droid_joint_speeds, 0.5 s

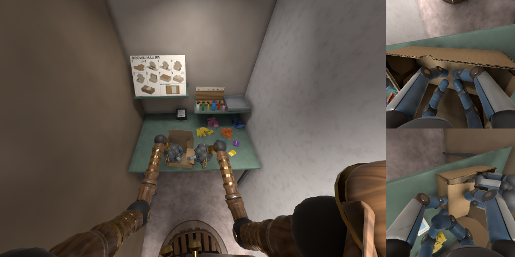R joints -37 0 36 104 30 -83 -25, 622 -99 90, 32 50 -81, 79 32 52, 0, tips 0 -24 179, 51 10 180, 0 -26 114, -25 0 179. L joints -7 17 -5 79 21 -89 -47, 664 29 25, 3 -35 -94, -49 81 -32, 20, tips 0 18 177, 21 0 179, 0 -21 179, -21 0 179. Torso joints 530. Base. Head -8 47. Camera 111 -12 973, 67 -10 -74, -14 -99 0

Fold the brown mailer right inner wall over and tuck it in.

[-0.01, 0.31, -0.10, -0.34, -0.64, -0.30, 0.00, 1.00, 0.000, 0.000, 0.000, -0.006, -0.036, -0.008, 0.000, 0.000, 0.000, 0.000, 0.000, 0.000, 0.00, 0.00, 0.00, 0.00, 0.00, 0.00, 0.00, 0.77, 0.000, 0.000, 0.000, 0.000, 0.000, 0.000, 0.000, 0.000, 0.000, 0.000, 0.000, 0.000, 0.000, 0.000, 0.000, 0.000, 0.00, 0.00]
